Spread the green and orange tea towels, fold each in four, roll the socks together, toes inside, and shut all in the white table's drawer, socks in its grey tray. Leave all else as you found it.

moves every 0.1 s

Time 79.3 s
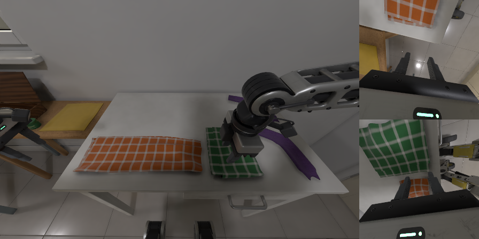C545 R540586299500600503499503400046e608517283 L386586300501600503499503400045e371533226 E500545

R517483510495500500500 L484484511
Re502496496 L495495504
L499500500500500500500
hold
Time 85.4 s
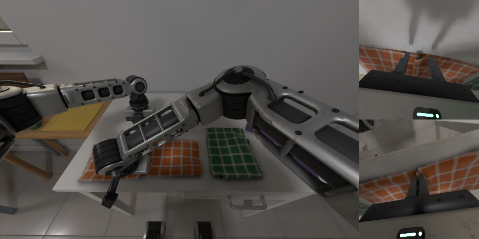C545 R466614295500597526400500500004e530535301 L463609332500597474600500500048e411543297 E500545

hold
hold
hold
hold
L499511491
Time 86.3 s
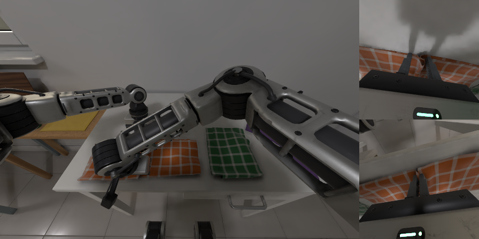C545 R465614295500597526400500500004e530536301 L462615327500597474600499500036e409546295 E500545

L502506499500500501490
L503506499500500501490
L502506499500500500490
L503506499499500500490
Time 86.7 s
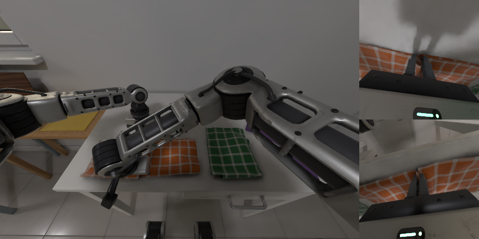C545 R465614295500597526400500500004e529536301 L463615327500597475600499500017e409546296 E500545

L502506499499500501492
L502506499499500501492
L501506499
L501506499500500500500
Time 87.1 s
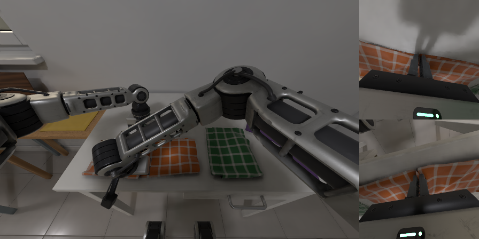C545 R465614295500597526400500500004e530536302 L464615327500597474600500500007e410546296 E500545

hold
hold
R500479501 L501483499
R500458501500499500500 L501460499499499500500e494479500
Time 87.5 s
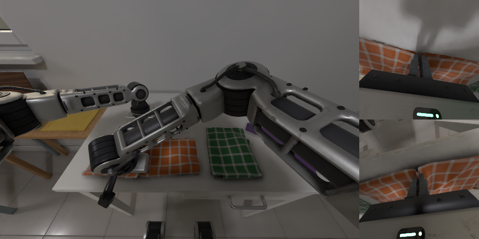C545 R465608295500597526400500500004e530534301 L464610327500597474600500500006e410545296 E500545

R502449501500498500500 L501446501500498500495e495472501
R504451503500496499500 L500446503500496500500
R508452510500492499500 L501447507501492500500
R513454516500488499500 L503451511501488500500
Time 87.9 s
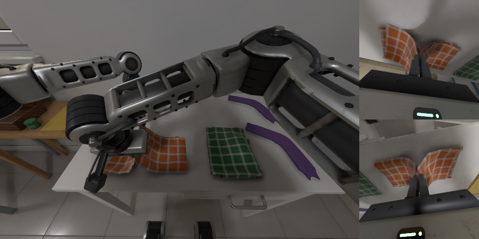C545 R467588297498597526400500492004e536522303 L465589328502597475600500507004e408534296 E500545

R519459521500485498500 L504457515501485499500
R522465525500483498500 L504464518501482498500
R523469526500482498500 L503468519501481498500
R523470526500481498500 L504470519501481498500e505484501
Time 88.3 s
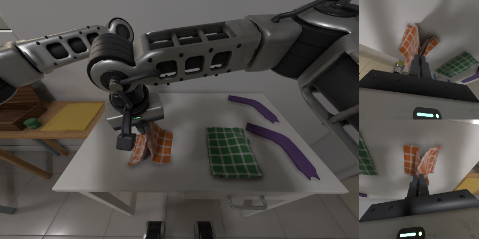C545 R476572307494597525405503468004e550515304 L466572336510597478595497532004e410527297 E500545

R523471526500481498500 L504471518501482498500
R523473527501482498500 L504473518502482498500
R522476527501482499500 L505476517502481498500
R521479527501481499500 L505478516501481499500
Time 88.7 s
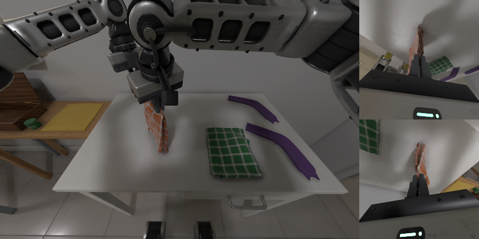C545 R487559320489596524420505440004e564512303 L468560344519597485580494560004e413522298 E500545

R520482527501480498500 L505482514501481499500
R518485527501481498500 L506486513502481499500
R516489527502481498500 L506489511502481500500
R516492527502481498500 L507491510502482500500
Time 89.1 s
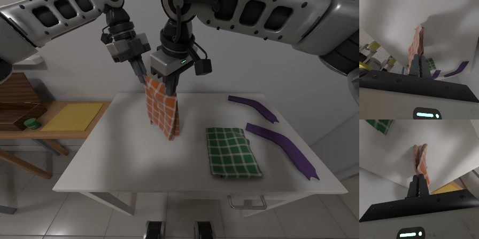C545 R495553332484596523440509420004e572513302 L471554349523597492559492580004e415519298 E500545

R516493527502480498500 L508493510503482500500
R515494527501480498500 L507494510504481500500e501491498
R514495527501481498500 L507494509504481500500
R514495526502481497500 L507494508503482500500
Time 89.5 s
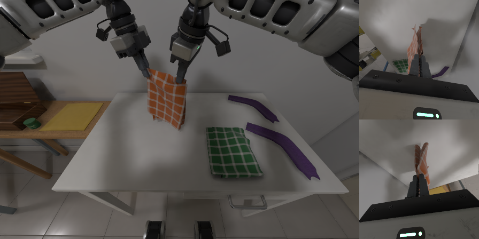C545 R502550343478596520465511407004e576515301 L474550354525597503534488593004e415515298 E500545

R515495526503481497500 L508494508503482499500
R515496527503481498500 L507494509503481498500
R514495528503481499500 L506494509503481498500
R513497523504482499500 L506497506503483497500
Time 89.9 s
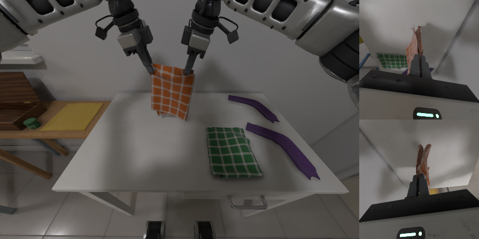C545 R508548354476595517489515402004e575516302 L476548357525596513510484598004e416514297 E500545

R508512501505489499500 L504512490504489498500
R503527477506496500500 L500527474505496499500
R500535466505500500500 L499535466505500499500e468512485
R500537465504500500500 L499537465504500499500
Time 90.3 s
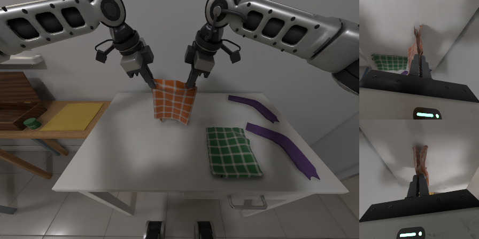C545 R510557348474594523499523403004e584522300 L477557348526594522501477597004e406517293 E500545

R500539467 L500539467502500500500
R500540469501500500500 L500540468501500500500
R500541470 L500541469
R499541470e509515496 L499541470
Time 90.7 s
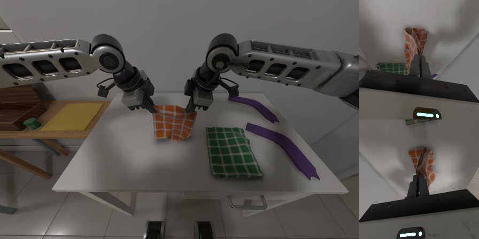C545 R510577332474593525499526403004e592530298 L477577333526593525501474597004e398524289 E500545

R500541469 L499541470
R500541468 L499540469e492514494
R500538467 L500538467499500500500e494512495
R499535466499499500500 L500534466e495515496
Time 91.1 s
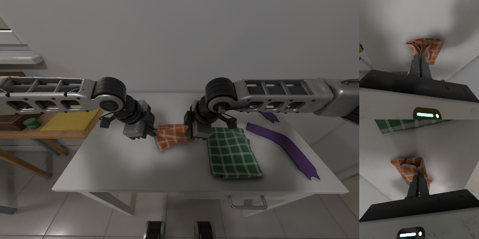C545 R509592320474593525499526403004e595537296 L477592321526593525501474597004e394530286 E500545

R500529467498499500500 L500529467498500500500e493529493
R500522470497500500500 L500523469497500500500e493545489
R500521468497500500500 L499521468497500501500e495556484
R499520464497500500500 L498520465497500501500e497555479
